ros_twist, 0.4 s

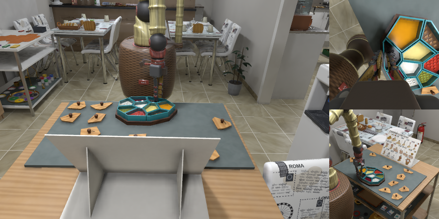R 400 99 64, 0 0 -100, 97 -24 0, 15. Base. Camera 1496 195 599, -87 -4 -48, -7 100 3

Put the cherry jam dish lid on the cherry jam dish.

twist: {linear: {x: 0.007, y: -0.012, z: 0.049}, angular: {x: 0.00, y: 0.00, z: 0.00}}
gripper: {position: 0.024}
cmd_vel: {linear: {x: 0.000, y: 0.000}, angular: {z: 0.000}}
